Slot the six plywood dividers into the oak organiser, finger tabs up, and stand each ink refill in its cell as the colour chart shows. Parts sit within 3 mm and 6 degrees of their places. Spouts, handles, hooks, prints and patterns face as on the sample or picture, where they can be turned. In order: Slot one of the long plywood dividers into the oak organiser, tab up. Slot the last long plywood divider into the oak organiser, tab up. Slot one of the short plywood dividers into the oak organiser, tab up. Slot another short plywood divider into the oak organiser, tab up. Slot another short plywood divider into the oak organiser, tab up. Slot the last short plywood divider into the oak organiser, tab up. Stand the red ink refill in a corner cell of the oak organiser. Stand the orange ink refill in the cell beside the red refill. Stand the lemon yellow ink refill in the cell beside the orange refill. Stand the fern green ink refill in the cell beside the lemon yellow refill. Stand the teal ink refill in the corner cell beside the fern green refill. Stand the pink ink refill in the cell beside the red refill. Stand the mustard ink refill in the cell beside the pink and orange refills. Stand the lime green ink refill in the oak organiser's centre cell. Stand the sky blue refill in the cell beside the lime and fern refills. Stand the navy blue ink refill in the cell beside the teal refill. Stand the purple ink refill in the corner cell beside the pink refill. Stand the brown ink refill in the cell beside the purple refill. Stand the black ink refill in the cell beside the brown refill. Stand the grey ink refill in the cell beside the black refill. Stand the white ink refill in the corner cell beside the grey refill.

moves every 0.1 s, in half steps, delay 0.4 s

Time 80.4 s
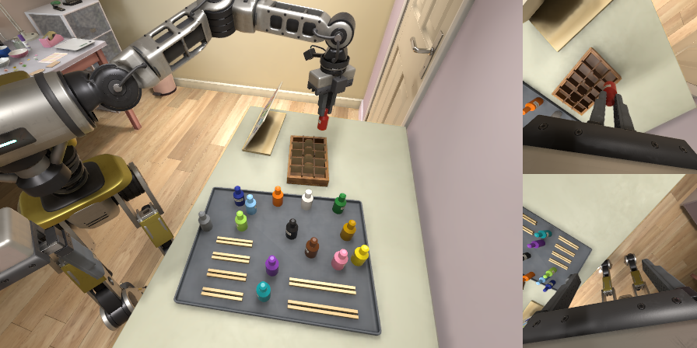C549 R434576266500600500421500438110e367532240 L543605398500600500591500541014e473543415

L500526500490510497500
L502536500488514497500
L502540498488512495500
L502538500492508495500
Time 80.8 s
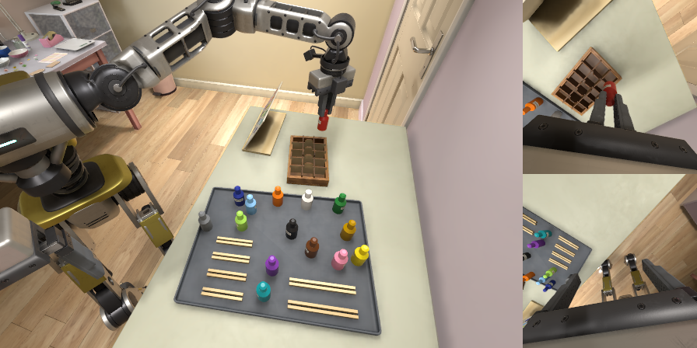C549 R434576266500600500421500438110e367532240 L543606397500600500591500541014e473543415

L500534500
L500534500
L500534500
L498534502
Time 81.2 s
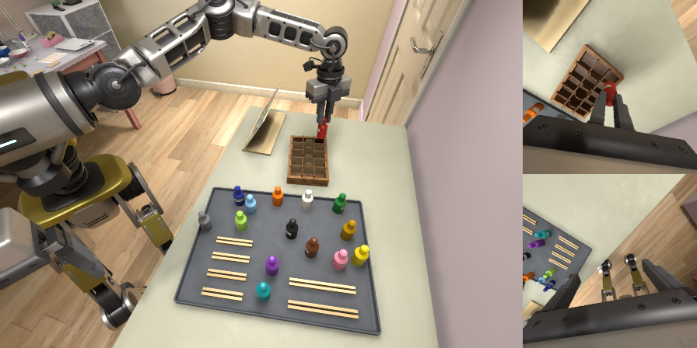C549 R434576266500600500421500438110e367532240 L543614397503600491595500533014e472545417

L500546500
L500552498
L499554494
L501550492502500502500
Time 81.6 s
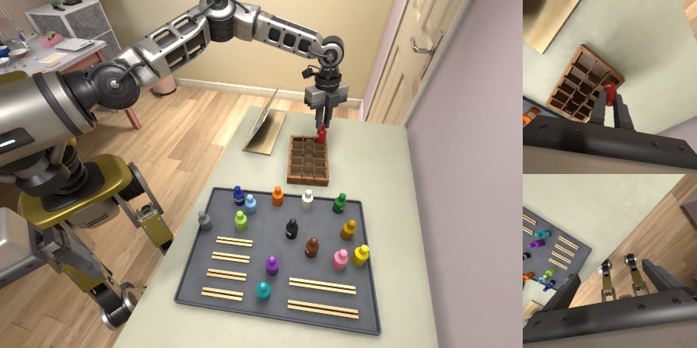C549 R433576266500600500421500438110e367532240 L543618397504599490595499532015e473546417

hold
hold
hold
L499530490
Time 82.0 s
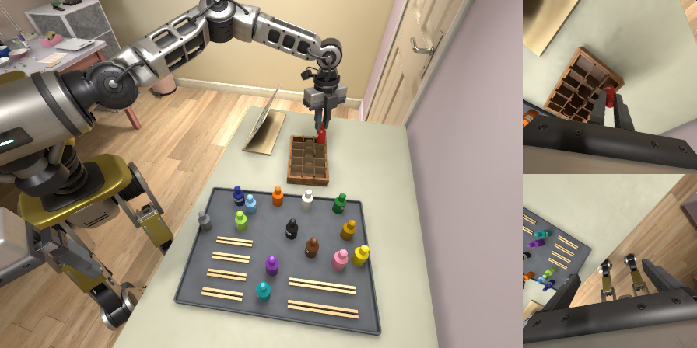C549 R433576266501600500421501438110e367532240 L543620399505599490595499532015e473547417

L499512490
L501494490504502502500
L501480492506500503500
L500480500516500506500
L497490506525500508500
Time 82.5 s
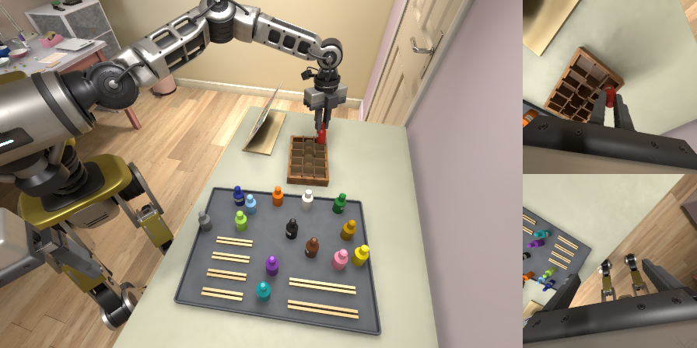C549 R433576266500600500421500438110e367532240 L543620399504599490595499533015e473547416

L500500504527500509500
L500500504524498506500e515526489
hold
hold
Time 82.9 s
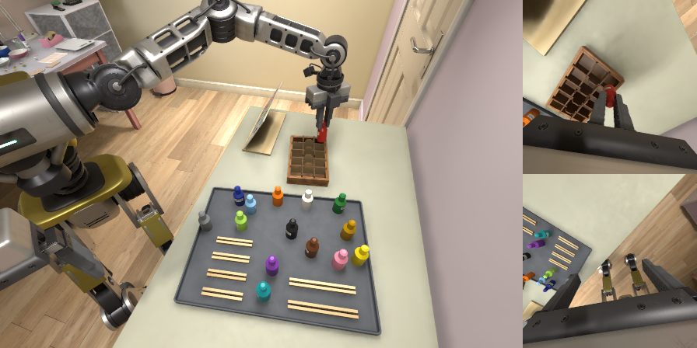C549 R434576266500600500421500438110e367532240 L543617397501600497595500532014e474547415

hold
hold
L500506500500490502500
L500510500500480502500
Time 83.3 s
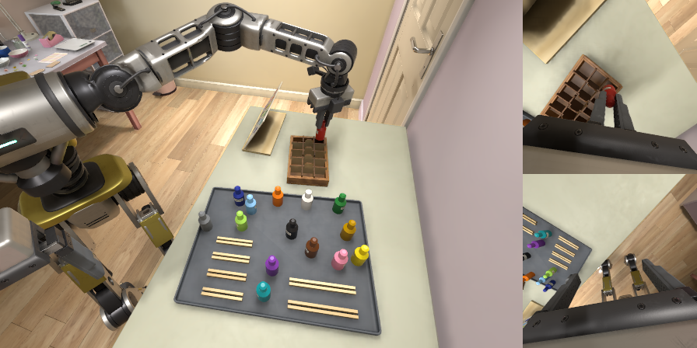C549 R434576266500600500421500438110e367532240 L543617398496599512595499533014e477551413

L500516500500484500500
L500516500
L498516500
L498514500
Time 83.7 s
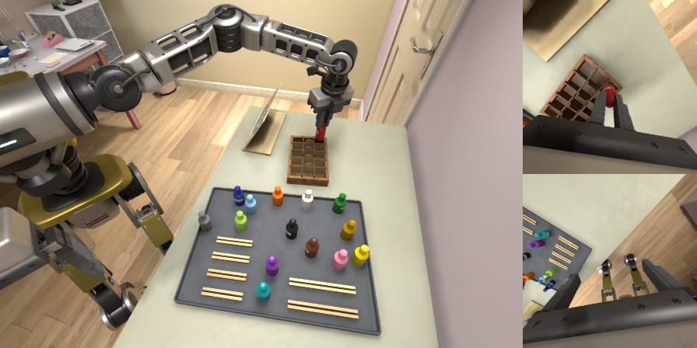C549 R434576266500600500421500438110e367532240 L543618398495599512593500537014e477551413

L500508500
hold
hold
L500510500
